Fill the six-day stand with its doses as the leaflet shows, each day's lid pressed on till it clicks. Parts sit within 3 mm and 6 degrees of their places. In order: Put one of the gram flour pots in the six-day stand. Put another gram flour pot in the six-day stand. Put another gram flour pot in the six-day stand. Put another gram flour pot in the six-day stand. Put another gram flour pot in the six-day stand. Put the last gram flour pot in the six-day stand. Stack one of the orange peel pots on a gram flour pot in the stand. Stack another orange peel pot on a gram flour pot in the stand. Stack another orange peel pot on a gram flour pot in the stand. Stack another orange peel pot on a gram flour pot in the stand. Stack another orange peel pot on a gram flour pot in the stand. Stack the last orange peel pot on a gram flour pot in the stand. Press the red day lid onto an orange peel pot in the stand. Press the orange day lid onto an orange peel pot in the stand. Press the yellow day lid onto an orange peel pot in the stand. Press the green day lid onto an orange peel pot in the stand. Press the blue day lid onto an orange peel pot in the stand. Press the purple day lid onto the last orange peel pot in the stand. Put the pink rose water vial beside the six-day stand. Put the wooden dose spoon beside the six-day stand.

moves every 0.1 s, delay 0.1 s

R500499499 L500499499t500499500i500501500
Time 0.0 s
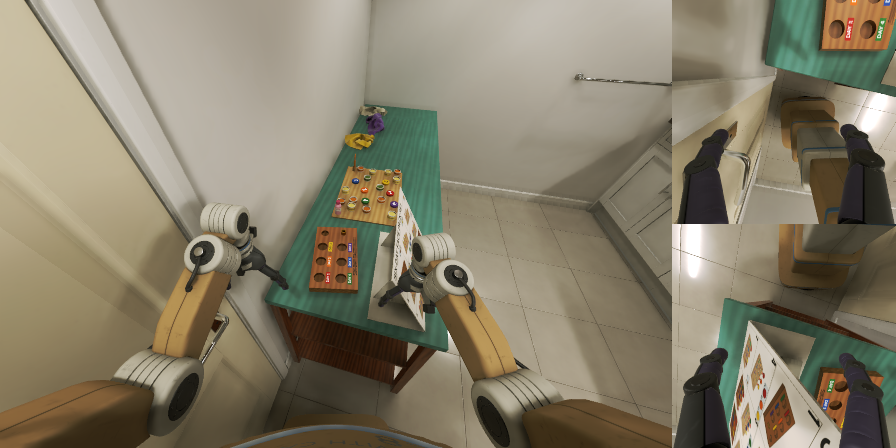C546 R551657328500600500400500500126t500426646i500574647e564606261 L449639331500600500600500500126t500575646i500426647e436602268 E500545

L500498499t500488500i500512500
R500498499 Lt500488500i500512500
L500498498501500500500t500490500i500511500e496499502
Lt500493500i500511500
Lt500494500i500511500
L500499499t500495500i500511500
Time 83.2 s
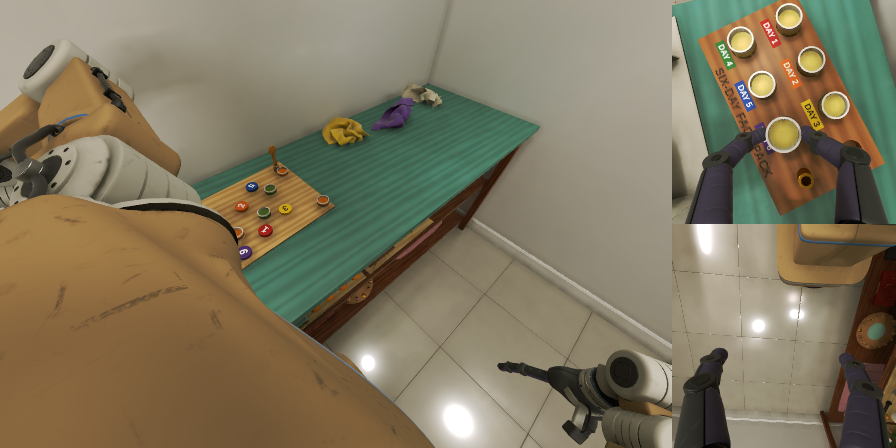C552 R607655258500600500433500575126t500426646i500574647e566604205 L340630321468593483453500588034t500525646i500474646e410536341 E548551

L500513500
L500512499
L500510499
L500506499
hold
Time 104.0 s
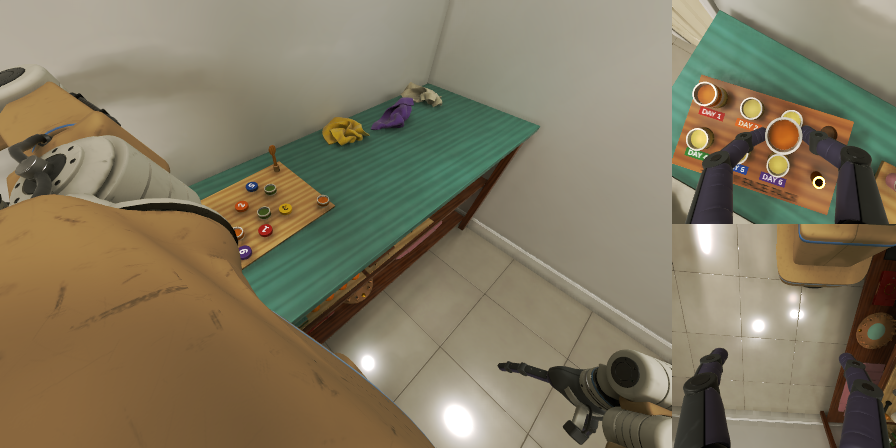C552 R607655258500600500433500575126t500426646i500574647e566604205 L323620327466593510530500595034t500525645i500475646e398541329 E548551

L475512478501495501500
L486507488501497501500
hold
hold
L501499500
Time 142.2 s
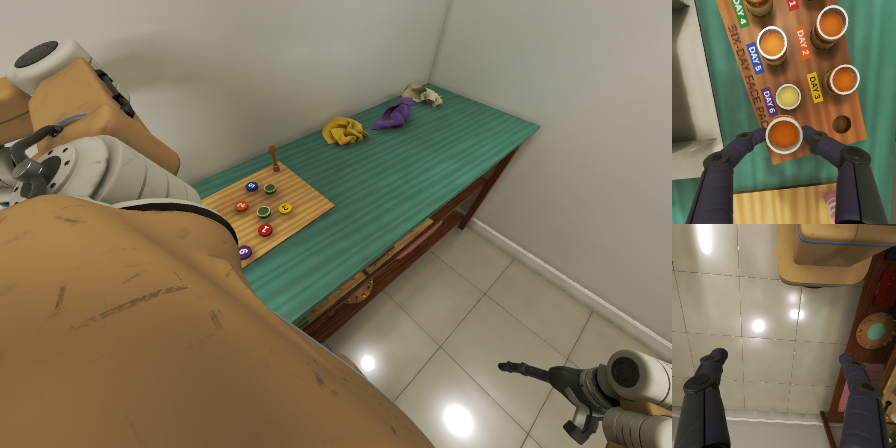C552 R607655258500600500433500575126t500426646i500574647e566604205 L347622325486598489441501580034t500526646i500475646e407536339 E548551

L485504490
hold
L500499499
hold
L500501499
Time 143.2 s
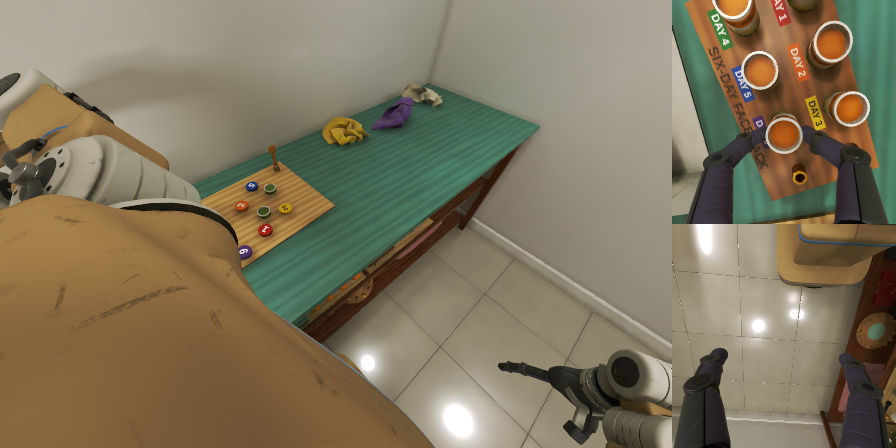C552 R607655258500600500433500575126t500426646i500574647e566604205 L340632321486598490444500583034t500526646i500475646e399541331 E548551

hold
hold
hold
L500499499500502500500t500493498i500511497
L500499498500503500500t500498499i500504499
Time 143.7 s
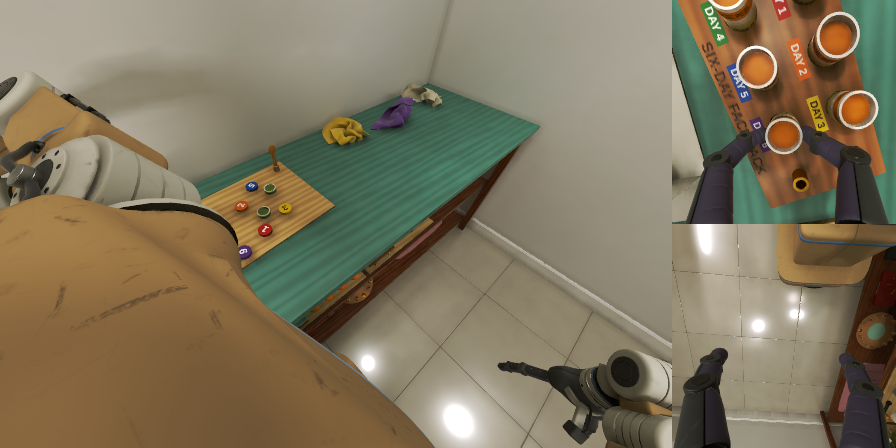C552 R607655258500600500433500575126t500426646i500574647e566604205 L339634321485598490444500583034t500526646i500475646e399542331 E548551

L500499498500503500500t500501500i500499500
L501498499501503500500t500503500i500497500
L501496499501503500500t500505500i500495500
L500493499t500514500i500486500
L501482499500498500500t500511500i500489500
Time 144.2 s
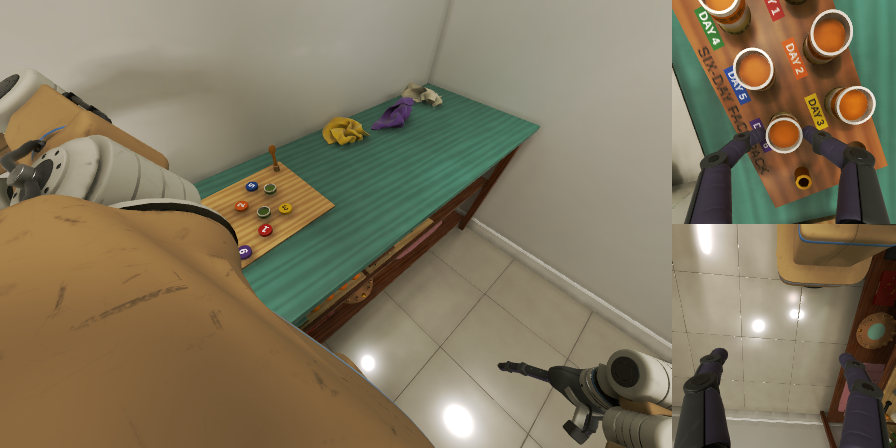C552 R607655258500600500433500575126t500426646i500574647e566604205 L340633321485598491449500586043t500531646i500471646e400542331 E548551

L505472501499496501500t500506500
L522472508499500502500
L539478516499507503500
L550487520498510503500
L553492520497511503500
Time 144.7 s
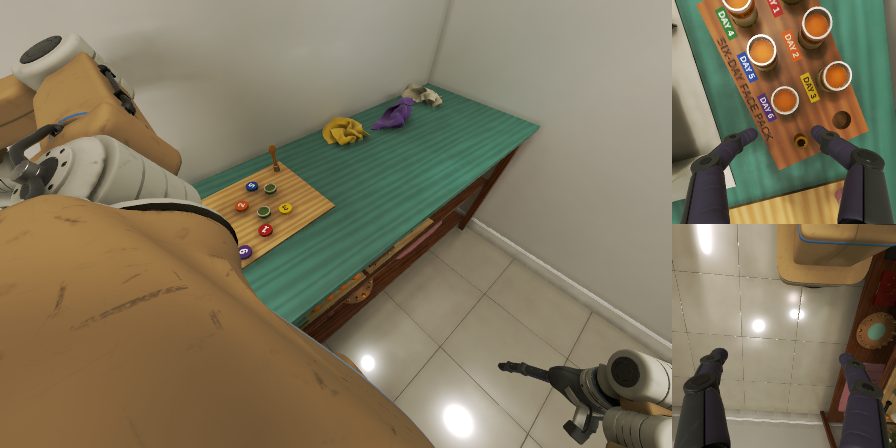C552 R607655258500600500433500575126t500426646i500574647e566604205 L351622326480598491452498588061t500539646i500461646e411534342 E548551

L554496519497512503500
L554499519497512503500
L554500518498512503500e559494516
L554501518498512504500
L554502518498512504500
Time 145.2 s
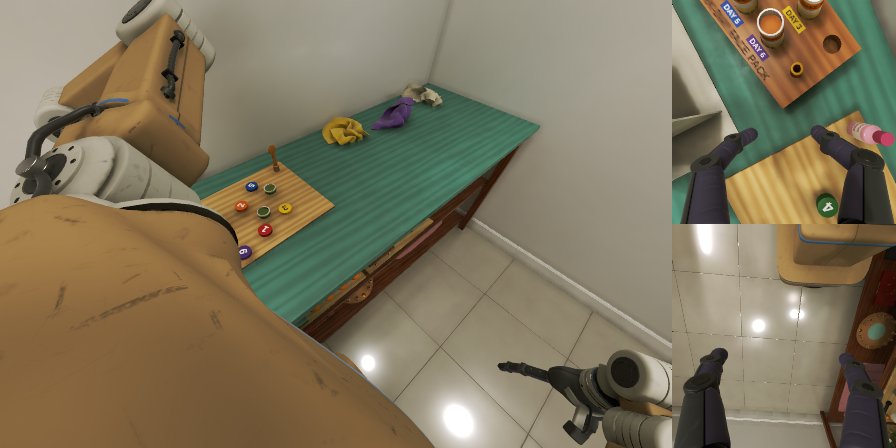C552 R606655258500600500433500575126t500426646i500574647e565604205 L379621337471596493473499596061t500539646i500461646e441526355 E548551

L553503518498511503500
L553504517499511504500
L553504517500512504500
L553505516499512504500
L554506517499512504500
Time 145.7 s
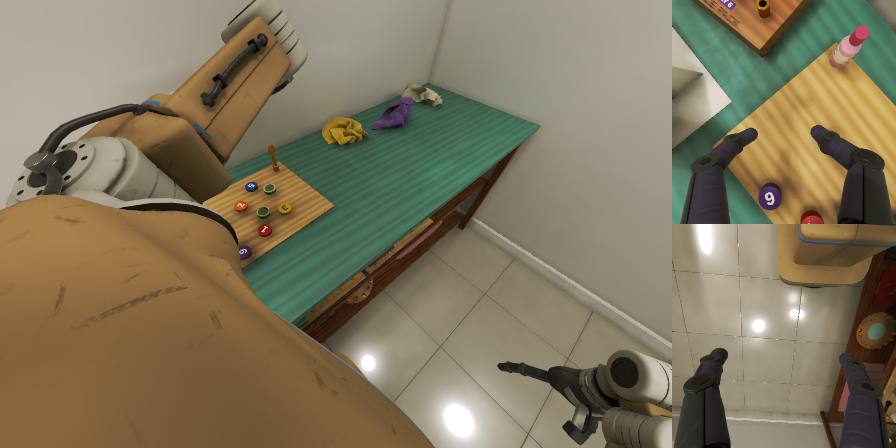C552 R606655258500600500433500575126t500426646i500574647e565604205 L408623347462593499495499600061t500539646i500461646e475527353 E548551

L552507516500511504500e556505470
L552508516501511504500e549505467
L553508516501512504500
L552509515501512504500
L543512512501510503500
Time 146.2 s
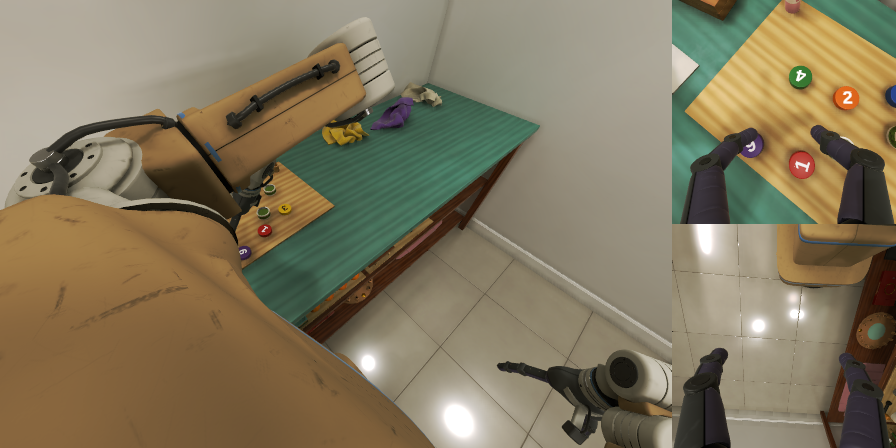C552 R606655258500600500433500575126t500426646i500574647e565604205 L436628357455589508516500599061t500539646i500461646e505530336 E548551

L532513509500507502500
L517508505
L506503501
L500499499501501500500
hold
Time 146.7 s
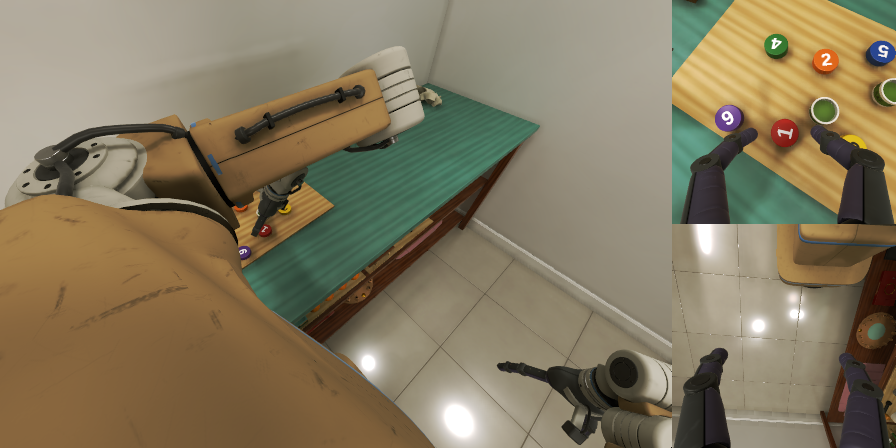C552 R606655258500600500433500575126t500426646i500574647e564604205 L447633360454588511524500597061t500539646i500461646e513534327 E548551

hold
hold
hold
L499498500
hold
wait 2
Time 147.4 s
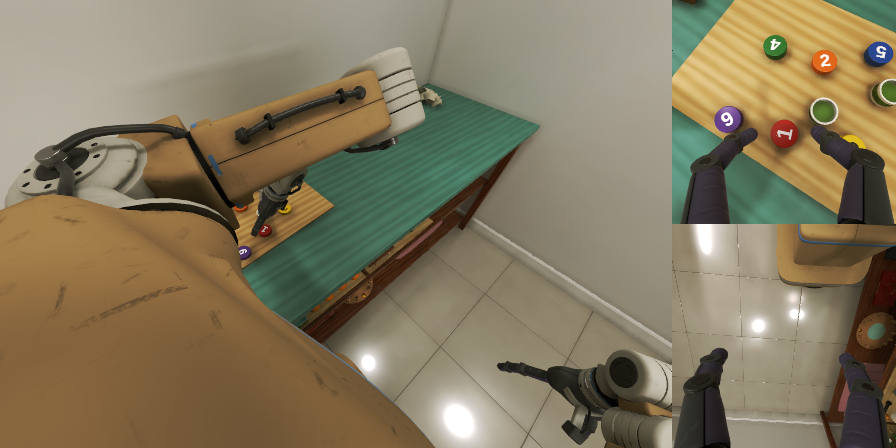C552 R606655258500600500433500575126t500426646i500574647e564604205 L447633360454588512525500597061t500539646i500461646e514535326 E548551

L499509499t500495500i500505500
L499520498
L499523498t500495500i500505500
L500520498t500495500i500505500
L500511498t500495500i500505500
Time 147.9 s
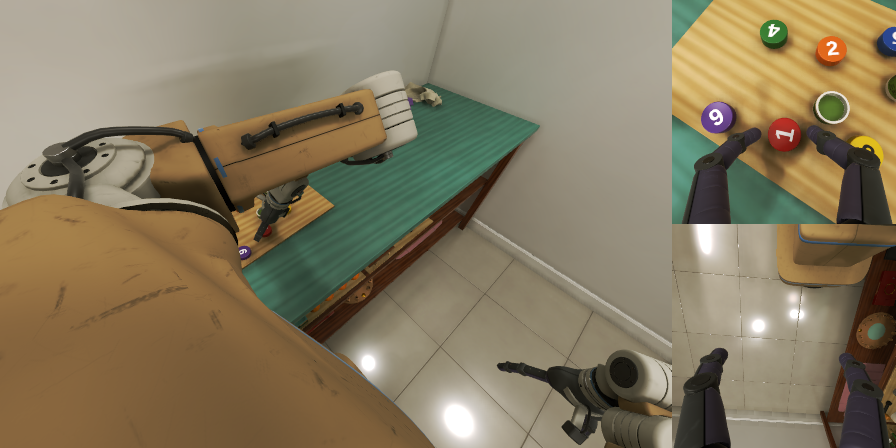C552 R606655258500600500433500575126t500426646i500574647e564604205 L447641360454588512525500597051t500534646i500466646e513541327 E548551

Lt500495500i500505500
L500499499t500495500i500505500
Lt500495500i500505500
Lt500495500i500505500
Lt500499500i500503500
Lt500496499i500508498
Lt500494498i500511497
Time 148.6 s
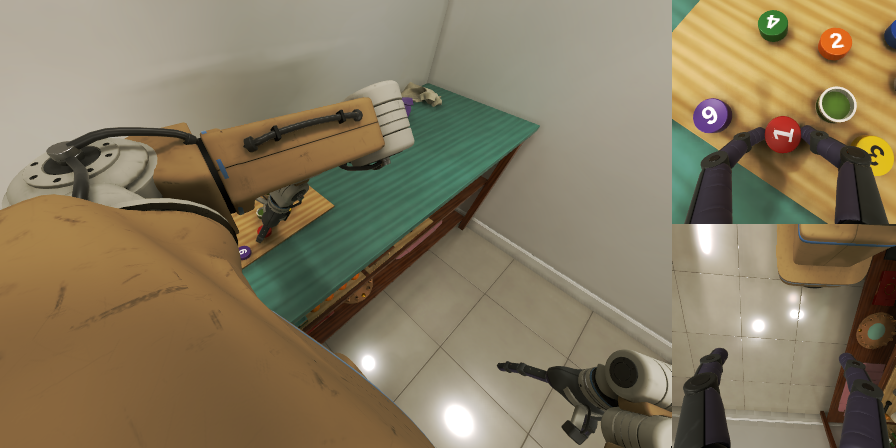C552 R606655258500600500433500575126t500426646i500574647e564604205 L447643360454588512525500597038t500527646i500472647e513543327 E548551

L500496499i500510497
L499483499t500493498i500511497
L495469498e500474502
L480467493500498500500i500510498e495475509
L464474488500497500500
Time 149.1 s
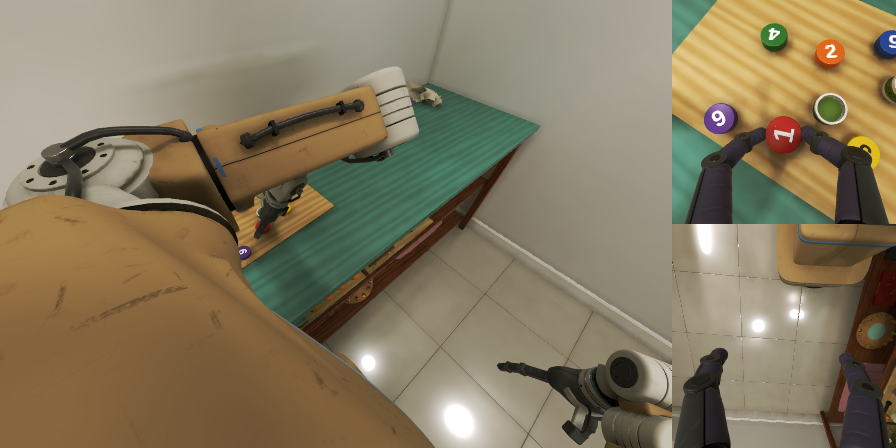C552 R606655258500600500433500575126t500426646i500574647e564604205 L446636360454588513525499597036t500527646i500473646e513537327 E548551

L453481486500497500500
L449487484499497500500
L447489483500497500500
Re502499500 L448490483500497500500e461500531
L449490482500497501500e457498529
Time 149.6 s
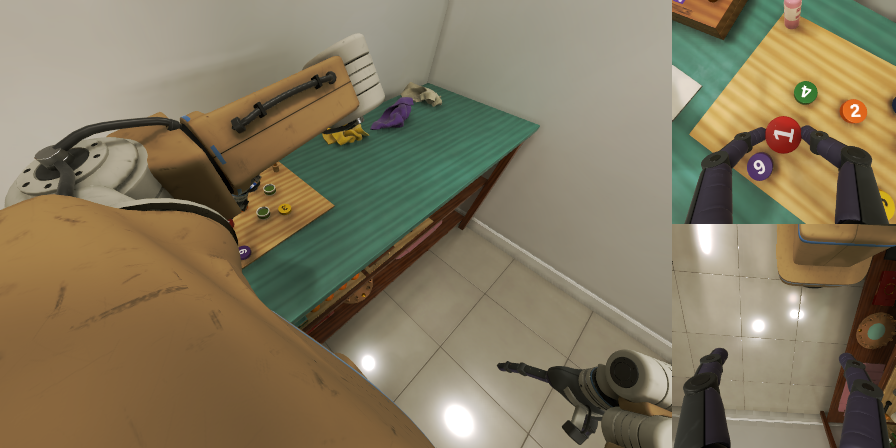C552 R606655258500600500433500575126t500426646i500574647e565604205 L422627353454588510520500598036t500526646i500473646e501534340 E548551

L449490481500497501500e453498526
L449490481500497500500e449501524
L449491481500496500500e446500520
L449491481
L450491480501497500500
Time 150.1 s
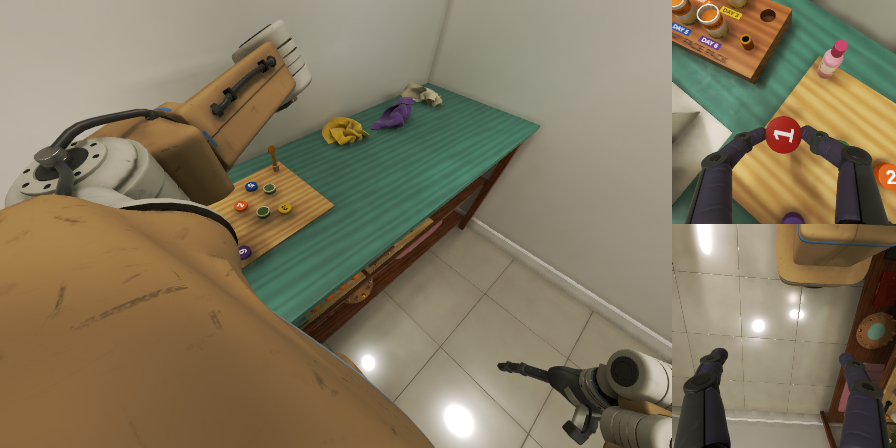C552 R606655258500600500434500575126t500426646i500574647e565604205 L395623344453588507514500599036t500526646i500473646e473534354 E548551

L450492480501496500500
L448493479500496501500
L448494478500497501500
L450494478500497500500
L450495478501497500500
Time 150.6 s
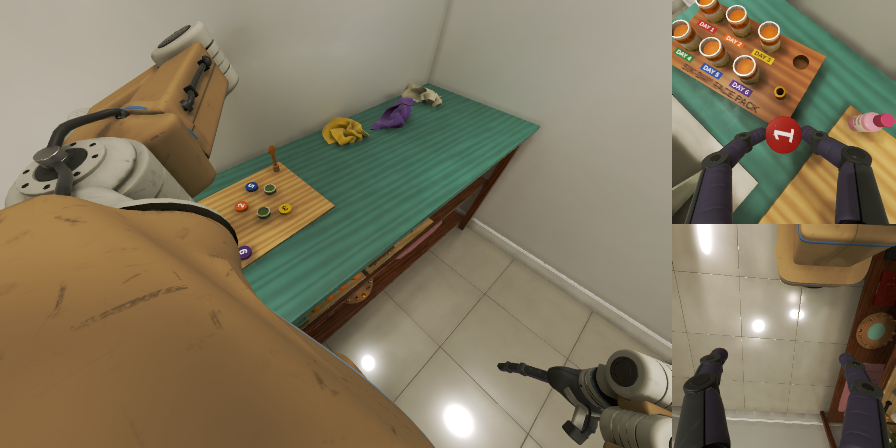C552 R606655258500600500433500575126t500426646i500574647e565604205 L368620334452588504508500600036t500526646i500473646e443535356 E548551

L449496478501497500500
L449497478501497501500
L450498477500497501500
L450499476500497501500
L450499476501497500500
